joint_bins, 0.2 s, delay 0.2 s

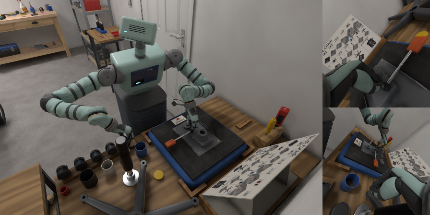R joints 46 88 -23 119 124 -69 -6, 478 -259 191, 0 0 -100, 43 90 0, 0, tips 10 36 103, 18 41 105, 3 42 105. L joints 63 38 -39 120 75 -126 105, 536 93 144, 0 1 -100, -100 6 0, 0, tips 13 -30 104, 18 -42 106, 4 -42 106. Torso joints 121. Base. Camera 1046 -361 839, -68 36 -64, 49 87 -3

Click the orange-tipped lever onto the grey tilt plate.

128 128 128 128 128 128 128 1 128 128 128 128 128 128 128 128 128 126 128 128 127 125 133 123 0 128 128 127 128 129 127 128 129 127 128 128 128 128
